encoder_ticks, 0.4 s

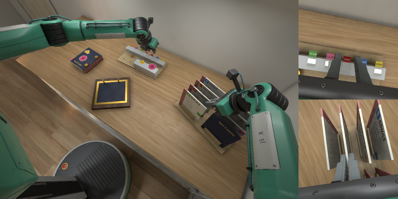R joints 83 51 -92 74 -64 66 -66, 698 -318 147, 7 51 -86, 99 -15 -1, 4. L joints 69 16 -74 60 47 -73 56, 814 129 73, 41 7 -91, 19 -98 1, 27. Torso joints 664. Base. Camera 344 -337 659, 33 36 -87, 70 -71 -3
2988,2629,996,2892,1322,2800,1295,4,2827,2236,1209,2734,2587,1220,2685,27,664,0,0,2048

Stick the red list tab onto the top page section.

2996,2630,998,2893,1322,2808,1300,0,2827,2236,1209,2735,2586,1220,2686,27,664,0,0,2048
